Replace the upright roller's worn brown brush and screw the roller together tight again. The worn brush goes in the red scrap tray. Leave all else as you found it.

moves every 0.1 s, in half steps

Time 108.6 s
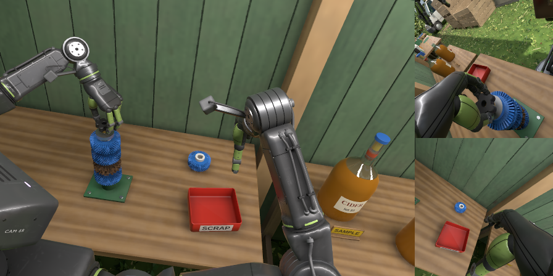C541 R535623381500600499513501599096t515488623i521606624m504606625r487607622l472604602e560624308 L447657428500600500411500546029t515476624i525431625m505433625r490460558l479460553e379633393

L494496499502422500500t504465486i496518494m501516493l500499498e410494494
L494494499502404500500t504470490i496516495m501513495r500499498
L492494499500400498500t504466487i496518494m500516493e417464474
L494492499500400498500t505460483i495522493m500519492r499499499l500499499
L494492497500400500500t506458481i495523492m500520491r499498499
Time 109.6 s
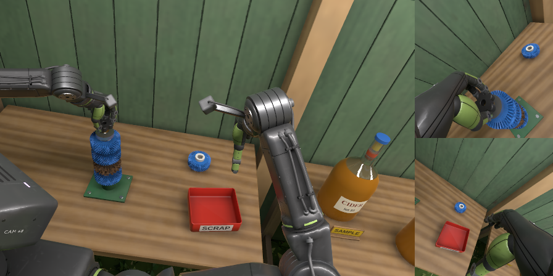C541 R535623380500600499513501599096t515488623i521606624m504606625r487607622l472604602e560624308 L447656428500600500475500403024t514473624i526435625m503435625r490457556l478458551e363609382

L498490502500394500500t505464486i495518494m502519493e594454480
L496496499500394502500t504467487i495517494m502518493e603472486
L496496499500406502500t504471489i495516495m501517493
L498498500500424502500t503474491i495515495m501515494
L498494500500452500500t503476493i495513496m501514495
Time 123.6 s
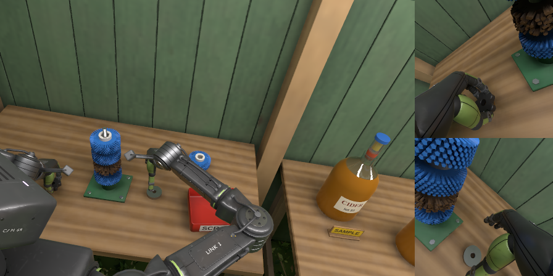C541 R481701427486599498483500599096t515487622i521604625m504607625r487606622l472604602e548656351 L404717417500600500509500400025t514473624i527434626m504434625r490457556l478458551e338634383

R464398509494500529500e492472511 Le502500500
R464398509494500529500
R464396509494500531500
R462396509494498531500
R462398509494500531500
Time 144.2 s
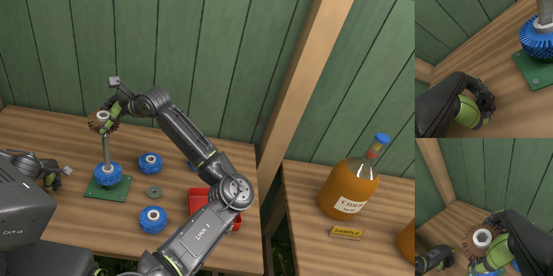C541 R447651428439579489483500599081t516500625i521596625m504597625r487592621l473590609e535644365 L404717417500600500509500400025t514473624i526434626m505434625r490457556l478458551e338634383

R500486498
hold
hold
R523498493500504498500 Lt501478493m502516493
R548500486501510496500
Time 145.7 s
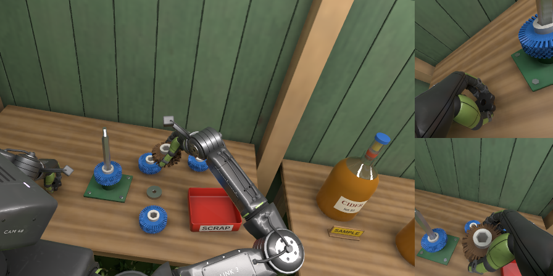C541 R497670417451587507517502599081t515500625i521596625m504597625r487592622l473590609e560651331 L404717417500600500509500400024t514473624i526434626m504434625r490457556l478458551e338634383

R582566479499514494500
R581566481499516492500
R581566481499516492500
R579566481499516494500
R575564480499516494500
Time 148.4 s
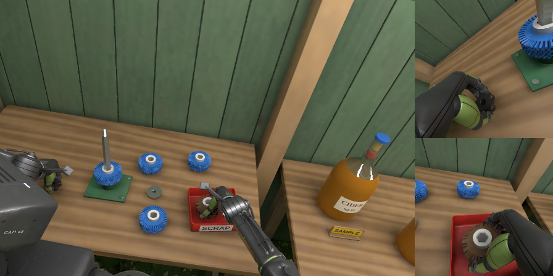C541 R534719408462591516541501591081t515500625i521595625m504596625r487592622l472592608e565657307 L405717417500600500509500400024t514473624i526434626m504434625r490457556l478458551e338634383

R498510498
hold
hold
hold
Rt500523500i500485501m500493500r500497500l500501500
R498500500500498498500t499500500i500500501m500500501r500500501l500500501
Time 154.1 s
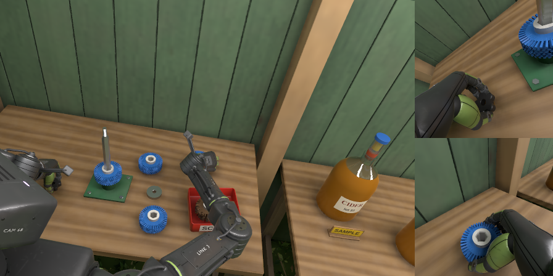C541 R526722465475579556591500541081t516502625i520597626m504597625r487593621l473595607e540674356 L404717417500600500509500400024t514473624i526434626m504434625r490457556l478458551e338634383

R498476498t501547492
R497452495500498500500
R489428492500494500500
R479410489500490500500
R466404481500484500500e519456495
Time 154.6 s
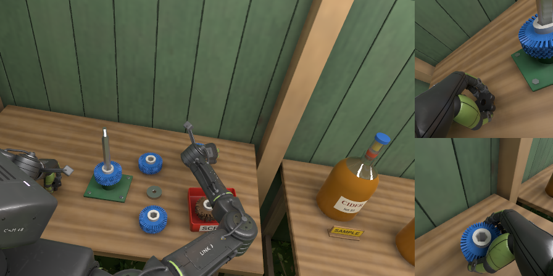C541 R523708464472579555589500545081t516501625i520597625m503597625r487592622l473593608e543669355 L404717417500600500509500400024t514473624i526434626m504434625r490457556l478458551e338634383

R455408476500478500500
R443414472500472500500t499547493i500472501r501493500
R436418469500468500500
R432424466500468500500
R432426466500466500500
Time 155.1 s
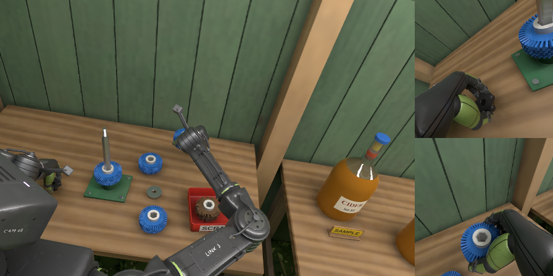C541 R508686457459579546575500566081t515501625i520597626m504597625r488593622l473593608e547660352 L404717417500600500509500400024t514473624i526434626m504434625r490457556l478458551e338634383

R430426466500466500500e504470499
R430424466500466500500e499468504
R428424466500466500500e497468506
R428426466500466500500
R428426466500466500500
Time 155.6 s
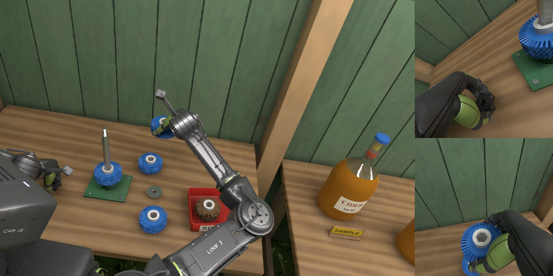C541 R488667448447579531551500586081t515501625i521597626m504597625r488593622l473593608e547652353 L404717417500600500509500400024t514473624i526434626m504434625r490457556l478458551e338634383

R428430466500464500500
R424436465500462500500
R418444463500460500500
R413456460502458500500
R411468460502456500500e472486524
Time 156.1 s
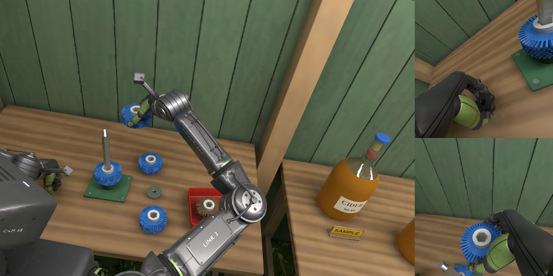C541 R466651438440579511517500599081t515501625i521597626m504597625r488593622l473593608e541646359 L404717417500600500509500400024t514473624i526434626m504434625r490457556l478458551e338634383

R412480462500456500500
R420490465500460500500
R437498471500468500500
R457500478500478502500
R480500487500488502500
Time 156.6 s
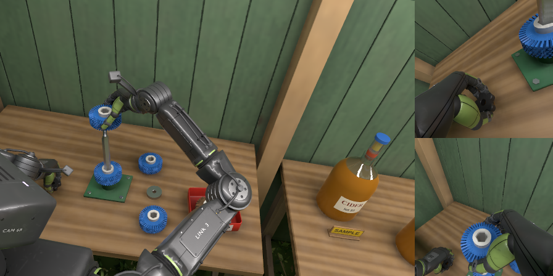C541 R447649429439579490484500599081t515501625i521597626m504597625r488593622l473593608e533646366 L404718417500600500509500400024t514473624i526434626m504434625r490457556l478458551e338634383

R495498495
hold
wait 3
R503498496
hold
hold
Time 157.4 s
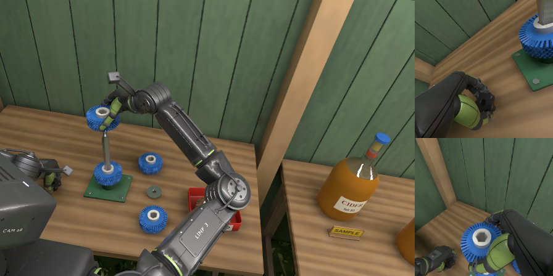C541 R447649429439579489483500598081t515501625i521597626m504597625r488593622l473593608e533646366 L404717417500600500509500400024t514473624i526434626m504434625r490457556l478458551e338634383

hold
R500512498t499546493
R502528498
R502538498
R502538498
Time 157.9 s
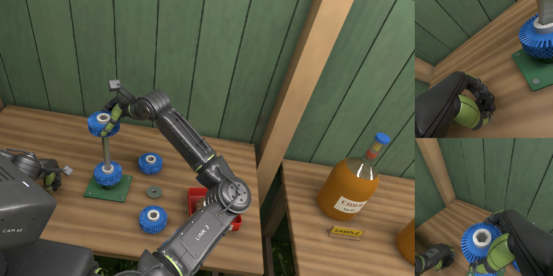C541 R447656429439579489483500598081t513501625i521597626m504597625r488593622l473593608e534649365 L404717417500600500509500400024t514473624i526434626m504434625r490457556l478458551e338634383

R501542496
R500546498
R500554498t502547493
R500562498e509526491
R500572498
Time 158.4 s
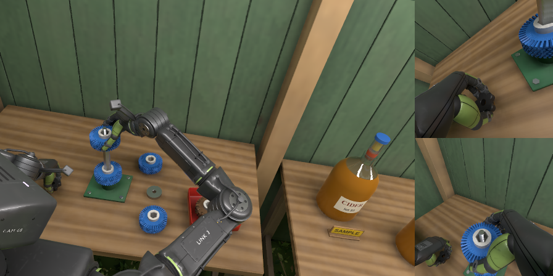C541 R447671429439579489482500598081t513501625i521597626m504597625r488593622l473593608e536657363 L404718417500600500509500400024t514473624i526434626m504434625r490457556l478458551e338634383

R502580498
R500586498
R500584498
R500570498
R500552498
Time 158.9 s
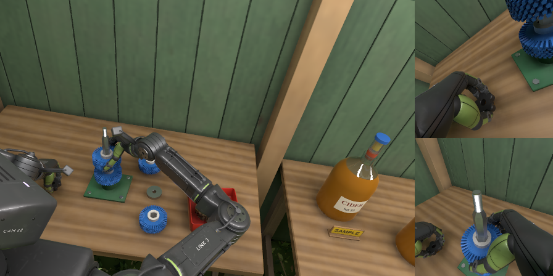C541 R447692428439579489482500598081t514501625i521597626m504597625r488593622l473593608e538668360 L404717417500600500509500400024t514473624i526434626m504434625r490457556l478458551e338634383

R500536498
R500526498t503546493
R500512500
hold
R500502498
hold
Rt500536497i500479501m501488500r501494500
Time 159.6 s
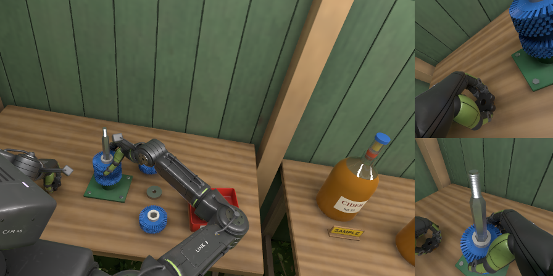C541 R447697429439579489482500598083t516500625i521597626m504597625r488592622l473594608e538671359 L404717417500600500509500400024t514473624i526434626m504434625r490457556l478458551e338634383

Rt499512501i500493501m500496500r500498500
Rt500499500i500501500m500501500r500501500l500501500
Rt499497500i500503500m499503500r500504500l500503499
Rt499496500i500504500m500505500r500506500l500504498
Rt499490498i500507499m500509500r500513500l499510495
R502496498t499489497i500506498m500507500
R512482500t500492498i499505498m500503500
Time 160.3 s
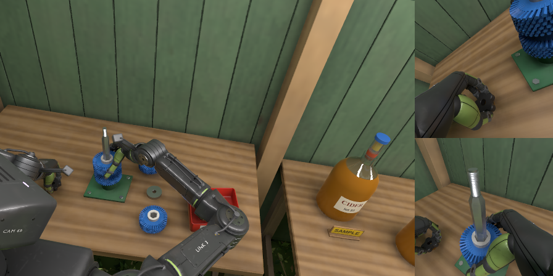C541 R447697429439579489482500598096t515488623i521605625m504607625r488606622l472603603e538671359 L404717417500600500509500400024t514473624i526434626m504434625r490457556l478458551e338634383

R526464504t500498500i500502499e513476496
R543446508
R556440516i500502500
R570454532
R578476549500498500500
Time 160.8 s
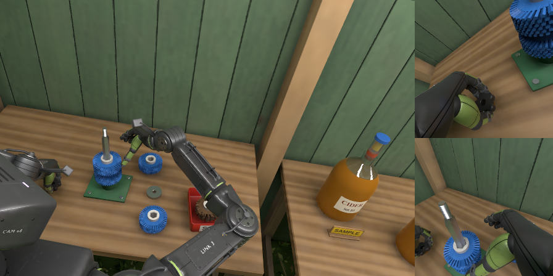C541 R462686434439579489482500598096t515488623i521606624m504606625r488607622l472604602e542665357 L404717417500600500509500400024t514473624i526434626m504434625r490457556l478458551e338634383

R574508561500496500500
R566532565
R562546567500498498500
R560548565502498498500
R549552555502498500500
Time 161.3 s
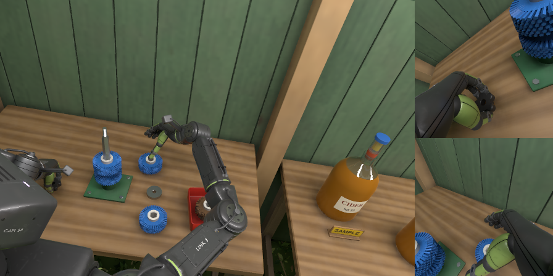C541 R480695452440579487479500598096t515488623i521606624m504606625r488607622l472604602e536668362 L404717417500600500509500400024t514473624i526434626m504434625r490457556l478458551e338634383

R539558542500498500500
R523550525
R511540510
R502522500
hold
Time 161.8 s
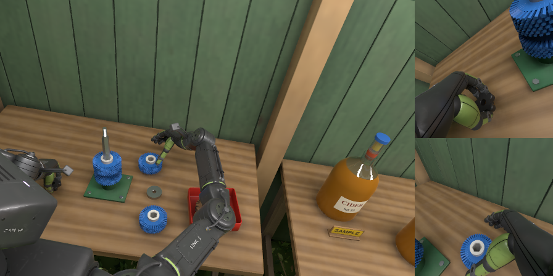C541 R484706457440579486478500598096t515488623i521606624m504606625r488607622l472604602e530673365 L404717417500600500509500400024t514473624i526434626m504434625r490457556l478458551e338634383

hold
hold
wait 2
R494516499
R488538502e485512506
R482556500e481522505
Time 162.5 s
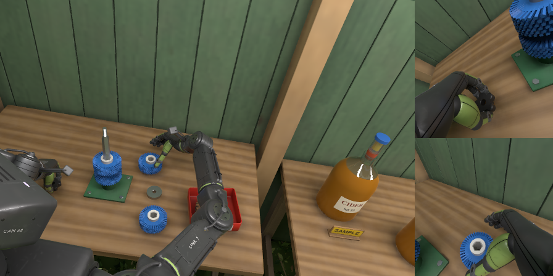C541 R483712457440579487479500598096t515488623i521606624m504606625r488607622l472604602e528674365 L404717417500600500509500400024t514473624i526434626m504434625r490457556l478458551e338634383

R482558498e481524504
R484548496
R488534496
R495516495
R499504496
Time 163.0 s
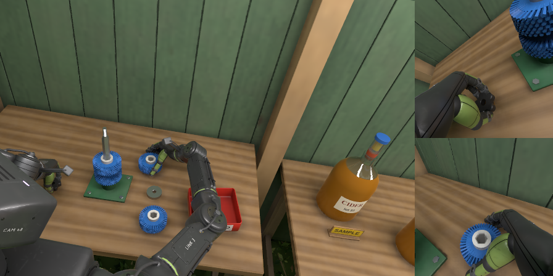C541 R480722457440579487478500598096t515488623i521606624m504606625r488607622l472604602e525679365 L404717417500600500509500400024t514473624i526434626m504434625r490457556l478458551e338634383

hold
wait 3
Rt500515502i500485502m500488500r500488500l501492504
R501496496
R501496494t500507501i500493501m500489500r500489500l500493504
R499498494t500499500m500501500r500495500l500495502
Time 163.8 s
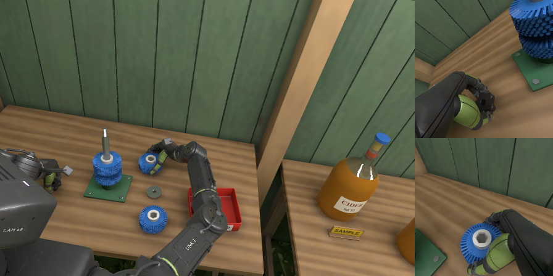C541 R480722456440579487478500598084t515497624i521596625m504596625r488595622l472597606e526679365 L404717417500600500509500400024t514473624i526434626m504434625r490457556l478458551e338634383

Rt500518502i500491501m500497500r500497500
Rt501539499i500481501m500492500
Rt503552493i500473500m500486499
Rt503549493r500493500
Ri499472500m500485499r500492500l499503499
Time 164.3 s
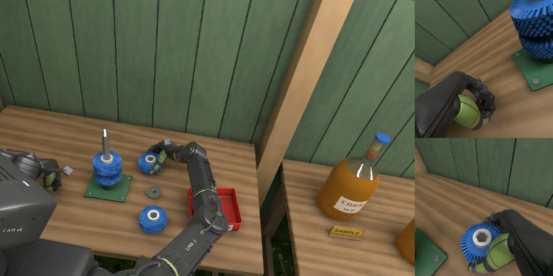C541 R480722456440579487478500598081t515501625i521596625m504597625r488593622l473590609e526679365 L404717417500600500509500400024t514473624i526434626m504434625r490457556l478458551e338634383

R500494498
R501476496r500492500
R499454496
R497430495
R495412493
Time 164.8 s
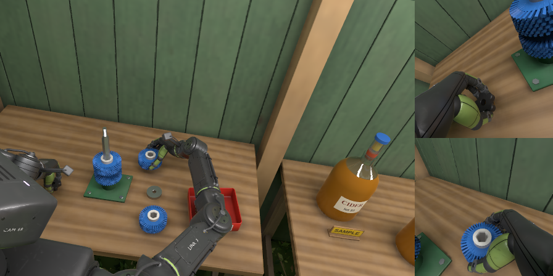C541 R479714456440579487479500598081t516501625i520596625m503597625r487592621l473591609e529676364 L404717417500600500509500400024t514473624i526434626m504434625r490457556l478458551e338634383

R491400489
R488396486t501547493i500471500r501492500e518454502
R482396481e516450504
R479396479e514450500
R477398477500502500500
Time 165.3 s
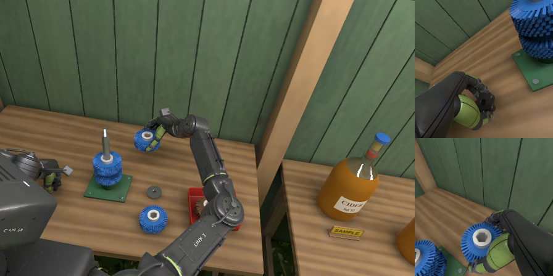C541 R475687452440579487479500598081t516500625i521596625m503597625r487592621l473591609e534664364 L404717417500600500509500400024t514473624i526434626m504434625r490457556l478458551e338634383

R477398477
R475398476
R473400476500500500500t500547493m501485499
R466406469500502500500
R459412462e495454503
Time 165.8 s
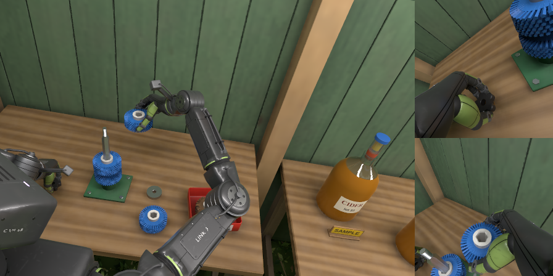C541 R468661446440579488481500598081t515500625i521596625m504597625r487592621l473591609e534652365 L404717417500600500509500400024t514473624i526434626m504434625r490457556l478458551e338634383

R446428450e500458498
R435448443500502500500
R431470440
R437488443
R450494455
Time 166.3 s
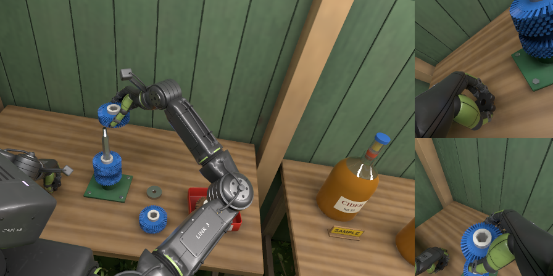C541 R452649432440579489482500598081t515500625i521596625m504597625r487592621l473591609e534644365 L404718417500600500509500400024t514473624i526434626m504434625r490457556l478458551e338634383

R464498469
R482500483
hold
hold
hold
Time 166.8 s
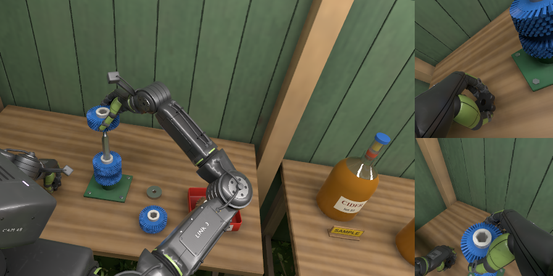C541 R447649429440579489482500598081t515500625i521596625m504597625r487592621l473591609e534644365 L404717417500600500509500400024t514473624i526434626m504434625r490457556l478458551e338634383

R502512498500504500500
R502526498
R500536498502504502500
R500538498
R500540498500500500500
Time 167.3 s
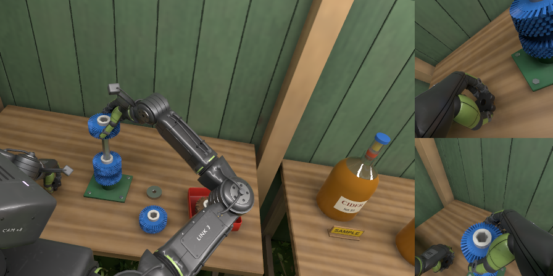C541 R447658429439578491485499599081t515500625i521596625m504597625r487592621l473591609e536648364 L404717417500600500509500400024t514473624i526434626m504434625r490457556l478458551e338634383

R500542498
R500548498e509520493
R500554498
R500566498
R500572498
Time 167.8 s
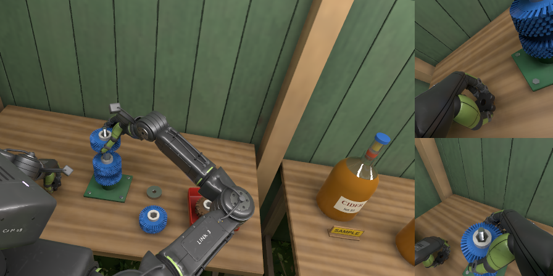C541 R447674429439579491485500599081t515500625i521596625m504597625r487592621l473591609e538655362 L404717417500600500509500400024t514473624i526434626m504434625r490457556l478458551e338634383

R500564498
R500548498
R500534498
R500526498
R500512498
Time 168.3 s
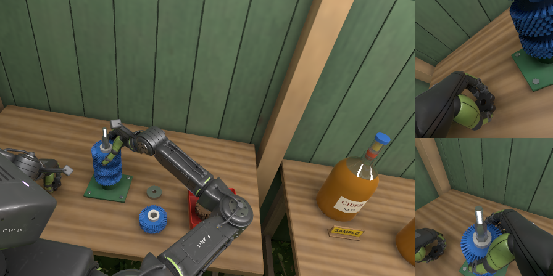C541 R447685429439578491485499599081t515500625i521596625m504596625r487592621l473591609e538662361 L404717417500600500509500400024t514473624i526434626m504434625r490457556l478458551e338634383

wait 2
Rt499536497i499479501m500489500r501494500
Rt499512501i500493501m500496500r500498500l500501500
Rt500499500i500501500m500501500r500501500
Rt500497500i500503500m500503500r500503500l500503499
Rt500496500i500505500m500505500r500505500l500504498
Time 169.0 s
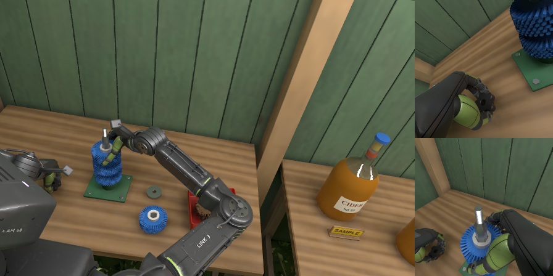C541 R447685429439579491485499599086t516497625i521598625m504598625r488593621l472592608e538662361 L404717417500600500509500400024t514473624i526434626m504434625r490457556l478458551e338634383

R502498498t499491499i500506500m500509500r500513500l500510495
R514482500t499490497i500507498m500507500r500511500l500508496
R528462502t500493498i500506498r500508500
R549444499t500498499i500503499l499507497e525472481
R568438493i500502499e534470470
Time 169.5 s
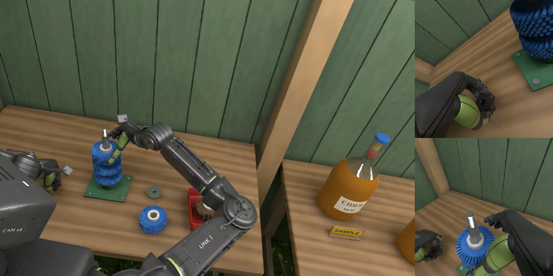C541 R453679429439579491485500599096t515487622i521607624m504607625r488607621l473601604e541659359 L404718417500600500509500400024t514473624i526434626m504434625r490457556l478458551e338634383

R580462475500498500500e547484452
R585496453
R579530440500496500500
R569548435
R564558432500496500500
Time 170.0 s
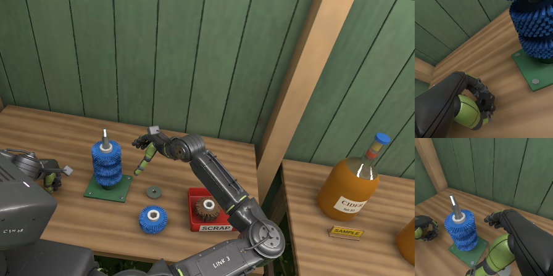C541 R474680417439579490483499599096t515488623i521606624m504607625r488607621l472604602e555660341 L404717417500600500509500400024t514473624i526434626m504434625r490457556l478458551e338634383

R562558432500496500500
R562558432498496500500
R559558435498496498500
R554562443500496498500
R543564453500496500500
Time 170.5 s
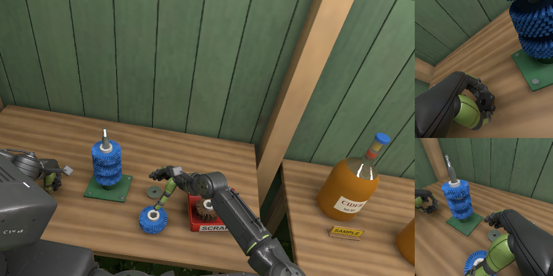C541 R490696399440579488479500598096t515488622i521606624m504607625r488607621l472604602e564661317 L404717417500600500509500400024t514473624i526434626m504434625r490457556l478458551e338634383

R524558471
R510544487
R501524496
hold
hold
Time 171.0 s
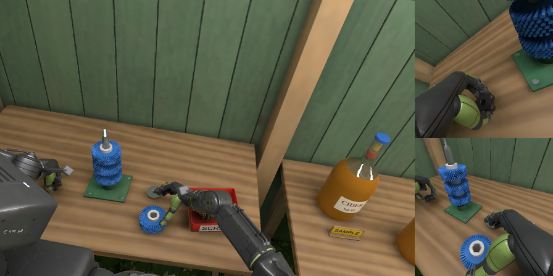C541 R494706395440579487478500598096t515488622i521606624m504607625r488607621l472604602e564662312 L404717417500600500509500400024t514473624i526434626m504434625r490457556l478458551e338634383

hold
hold
Lt500479494
R498496500
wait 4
R492518499
R486540498500498500500
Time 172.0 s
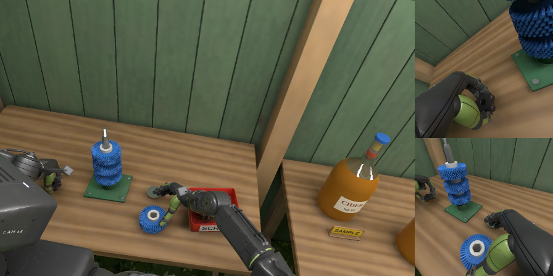C541 R493709395440579487478500598096t515488622i521606624m504607625r488607621l472604602e564662312 L405717417500600500509500400024t513473624i526434626m504434625r490457556l478458551e338634383

R480554497
R480556495
R484550496e496512512
R488536496
R494516497
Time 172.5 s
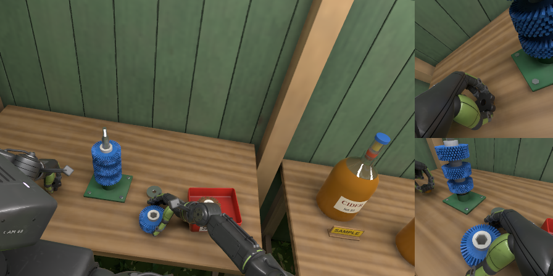C541 R489722395440579486477500597096t515488622i521606624m504607625r488607621l472604602e563666316 L404717417500600500509500400024t513473624i526434626m504434625r490457556l478458551e338634383

hold
R500498498
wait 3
Rt500512502i500485502m500488500r500488500l500492505
R499498496
Ri500492501m500488500r500488500
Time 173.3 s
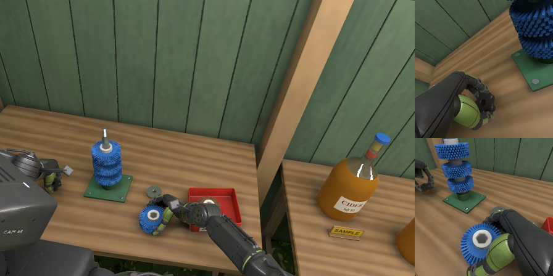C541 R489722395440579486477500597085t515496624i521595626m504597625r488597622l472598606e563667316 L404717417500600500509500400024t513473624i526434626m504434625r490457556l478458551e338634383

R501498496t500502500i500501500m500495500r500495500l501495502
Rt500511501i500495500m500498500r500495500l501495502
Rt501530501i499484501m500494500 Li496512497
Rt502547495i499476500m500488499l500498501
Rt503551493i499473500m500486499r500493500
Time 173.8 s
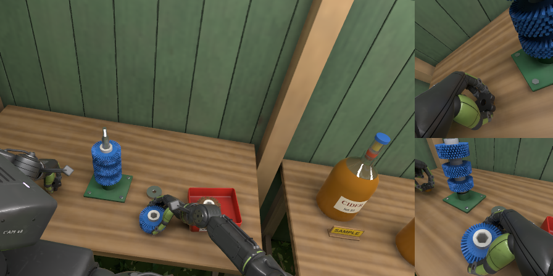C541 R489722394440579486478500597081t516499624i521595625m504596625r487592621l473592608e563667315 L404717417500600500509500400024t513473624i526434626m504434625r490457556l478458551e338634383

Rt502550492i499472499m500484499
R498494498i499471499 Lt501480494
R498476498r501492500
R496452499 Lt500481495i495511497m501515494
R492426503
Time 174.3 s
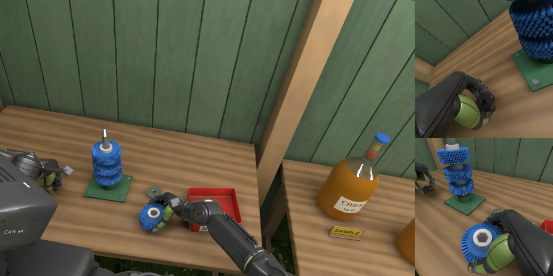C541 R489717394440579486478500597080t516500625i520595625m503596625r487592621l473592608e563665315 L405717417500600500509500400024t513473624i526434626m504434625r490457556l478458551e338634383

R487406506
R482396512
R475396517500502500500 Lt501482495
R467398522t500549492m501484499 Li496510497
R460398525
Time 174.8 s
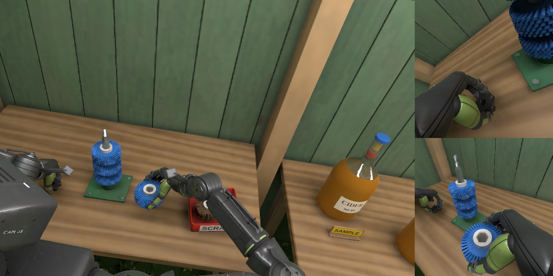C541 R484691399440579487479500598080t516500625i520595625m503596625r487592621l473592608e563661320 L405717417500600500509500400025t513474624i526434626m504434625r490457556l478458551e338634383

R460400529500502500500e483478562 Lm502514494
R458400529
R458402529
R458404529500502500500
R453408534
